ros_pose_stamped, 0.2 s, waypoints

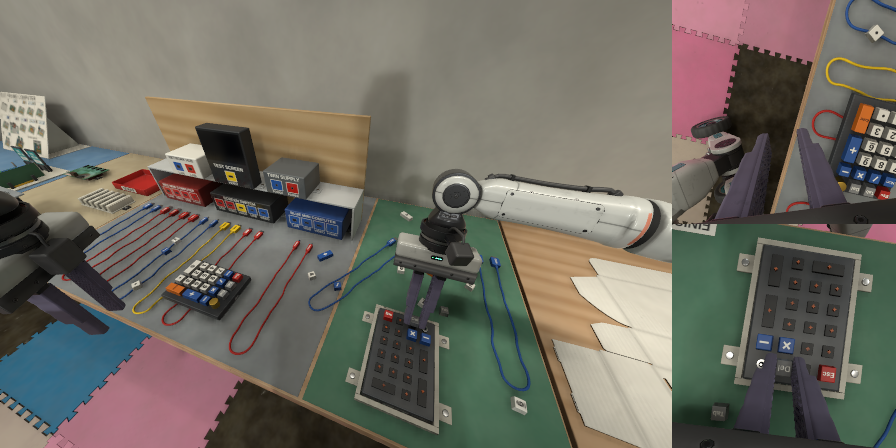R 357 -201 50, -26 13 -96, 46 89 0, 17. L 398 336 126, 0 0 -100, 100 -9 0, 29. Base. Head -8 39. Camera 155 -12 475, 77 -11 -63, -14 -99 0
right_pose: {position: {x: 0.3570, y: -0.2010, z: 0.0499}, orientation: {x: -0.234, y: -0.961, z: -0.034, w: 0.143}}
right_gripper: {position: 0.0172}
left_pose: {position: {x: 0.3979, y: 0.3359, z: 0.1260}, orientation: {x: 0.737, y: 0.676, z: -0.001, w: 0.001}}
left_gripper: {position: 0.0290}
base: {forward: 0.0000, left: 0.0000, turn_left: 0.000}
head: {pan: -0.145, tilt: 0.683}

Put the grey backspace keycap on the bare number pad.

right_pose: {position: {x: 0.3569, y: -0.2011, z: 0.0429}, orientation: {x: -0.235, y: -0.961, z: -0.034, w: 0.143}}
right_gripper: {position: 0.0000}
base: {forward: -0.0001, left: 0.0000, turn_left: 0.000}
